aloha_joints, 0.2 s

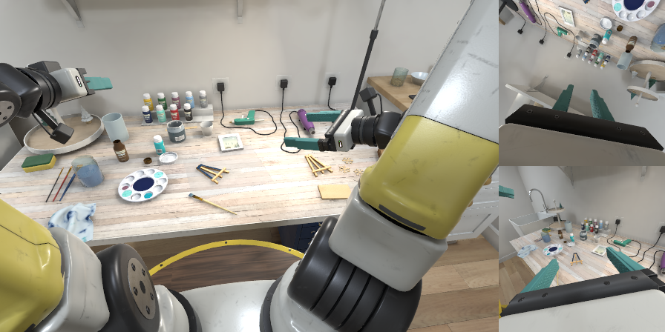R joints 41 13 -3 138 82 65 17, 497 -219 1054, 68 65 -35, 72 -68 13, 110. L joints 17 -13 -10 142 111 33 55, 536 261 1180, 92 -17 -35, 8 97 -24, 40. Camera -53 -11 1411, 76 -10 -65, -13 -99 0
[0.300, -0.224, -0.182, 2.485, 1.935, 0.571, 0.951, 0.36, 0.710, 0.228, -0.045, 2.414, 1.429, 1.132, 0.288, 1.00]

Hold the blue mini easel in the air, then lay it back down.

[0.249, -0.254, -0.074, 2.487, 1.955, 0.308, 1.057, 0.36, 0.631, 0.298, 0.002, 2.427, 1.539, 1.010, 0.237, 1.00]
